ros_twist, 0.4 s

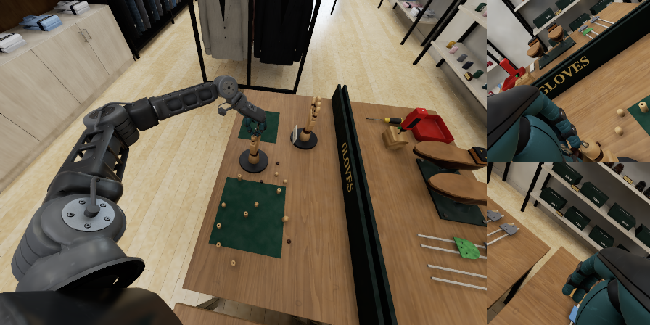R 422 -458 1123, 0 1 -100, 76 -65 0, 56, tips 15 11 124, 24 82 125, 6 82 125, -10 41 66. L 554 445 967, 5 -3 -100, -70 71 -5, 8, tips 16 -34 125, 24 -57 125, 7 -56 125, -10 -43 56. Base. Head 53 56. Camera 203 57 1521, 34 45 -83, 80 -60 0

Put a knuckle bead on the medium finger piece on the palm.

right_twist: {linear: {x: 0.000, y: 0.000, z: 0.000}, angular: {x: 0.00, y: 0.00, z: 0.00}}
right_gripper: {position: 0.056}
right_thumb: {thumb_x: 0.000, thumb_y: 0.000, thumb_z: 0.000}
right_index: {index_x: 0.000, index_y: 0.000, index_z: 0.000}
right_middle: {middle_x: 0.000, middle_y: 0.000, middle_z: 0.000}
right_ring: {ring_x: 0.000, ring_y: 0.000, ring_z: 0.000}
left_twist: {linear: {x: -0.001, y: -0.001, z: -0.004}, angular: {x: 0.00, y: 0.00, z: 0.00}}
left_gripper: {position: 0.029}
left_thumb: {thumb_x: 0.001, thumb_y: 0.021, thumb_z: -0.002}
left_index: {index_x: 0.001, index_y: -0.025, index_z: 0.000}
left_middle: {middle_x: 0.000, middle_y: -0.032, middle_z: 0.000}
left_ring: {ring_x: 0.000, ring_y: 0.004, ring_z: 0.010}
cmd_vel: {linear: {x: 0.000, y: 0.000}, angular: {z: 0.000}}
head: {pan: 0.00, tilt: 0.00}
